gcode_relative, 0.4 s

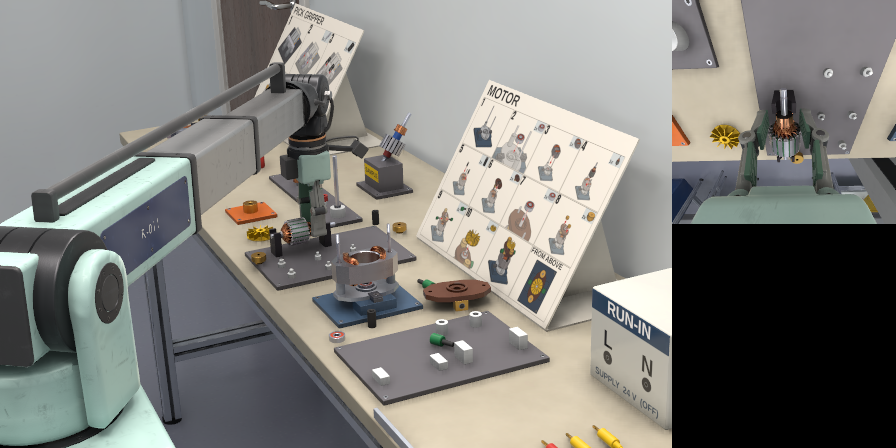R 602 701 43, 0 0 -100, 0 -100 0, 40. Base. Camera -27 -997 729, 34 87 -36, 92 -39 -6

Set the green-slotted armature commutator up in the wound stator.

G91 G1 X-0.2 Y-0.2 Z-1.5
